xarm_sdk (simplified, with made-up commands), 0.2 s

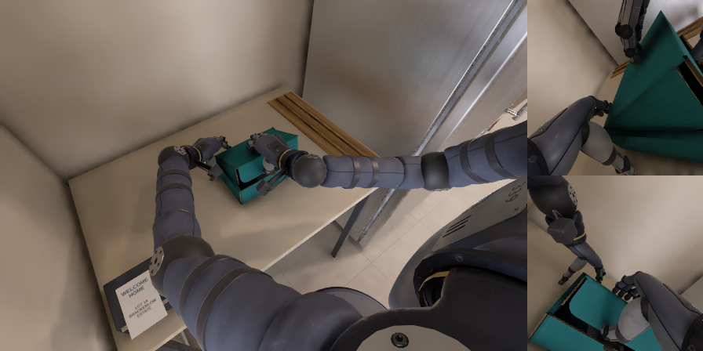R 556 12 920, 47 -1 -88, 88 -1 47, 59, tips 15 9 124, 21 84 125, 4 83 125, -12 84 121, -27 86 109. L 675 84 847, 14 -22 -97, -50 83 -26, 96, tips 15 12 123, 21 -106 124, 4 -106 125, -13 -107 122, -28 -104 102. Base. Camera 145 273 1474, 51 -34 -79, -58 -81 -2
right.set_servo_cartesian([556.4, 11.5, 919.5, 151.8, 0.0, 89.0])
right.set_gripper_position(526)
right.move_thumb(14.5, 8.9, 124.0)
right.move_index(20.9, 83.6, 125.3)
right.move_middle(4.0, 83.2, 125.3)
right.move_ring(-12.1, 83.5, 121.5)
right.move_little(-27.5, 86.2, 109.4)
left.set_servo_cartesian([675.0, 83.7, 846.9, -164.8, 0.2, -149.0])
left.set_gripper_position(850)
left.move_thumb(14.8, 12.1, 123.0)
left.move_index(21.4, -105.8, 124.2)
left.move_middle(3.8, -105.9, 125.3)
left.move_ring(-12.8, -107.0, 121.7)
left.move_little(-27.8, -104.5, 102.1)
base.move(0.0, 0.0, 0.0)

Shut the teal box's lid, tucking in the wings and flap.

right.set_servo_cartesian([557.6, 10.3, 913.6, 150.3, -0.1, 88.9])
right.set_gripper_position(502)
right.move_thumb(15.7, 11.6, 125.1)
right.move_index(21.0, 83.4, 125.4)
right.move_middle(4.0, 83.7, 125.4)
right.move_ring(-12.1, 83.7, 121.5)
left.set_servo_cartesian([675.1, 83.9, 845.4, -164.8, 0.1, -148.9])
left.move_thumb(14.8, 12.1, 123.4)
left.move_index(21.5, -105.1, 124.6)
left.move_middle(3.8, -106.1, 125.2)
left.move_little(-27.6, -104.1, 102.8)
base.move(0.3, 0.0, 0.0)
